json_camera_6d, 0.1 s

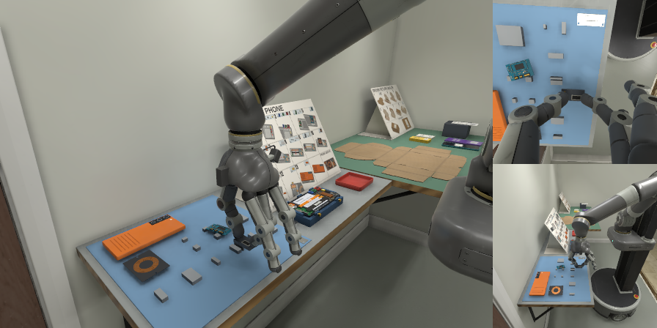R 1 135 554, 1 94 34, 72 22 -66, 21, tips 0 -24 176, 30 95 176, 0 20 178, -30 95 176. Base. Camera 1183, -1 -94 -33
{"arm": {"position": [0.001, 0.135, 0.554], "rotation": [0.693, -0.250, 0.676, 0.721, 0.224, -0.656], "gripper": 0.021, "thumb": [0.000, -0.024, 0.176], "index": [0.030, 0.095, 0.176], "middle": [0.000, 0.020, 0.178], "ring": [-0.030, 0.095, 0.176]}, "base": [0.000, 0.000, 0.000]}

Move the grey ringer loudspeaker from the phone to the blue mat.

{"arm": {"position": [-0.035, 0.148, 0.517], "rotation": [0.692, -0.243, 0.680, 0.722, 0.224, -0.654], "gripper": 0.006, "thumb": [0.000, -0.016, 0.174], "index": [0.030, 0.095, 0.176], "middle": [0.000, 0.010, 0.174], "ring": [-0.030, 0.094, 0.177]}, "base": [0.000, 0.000, 0.000]}
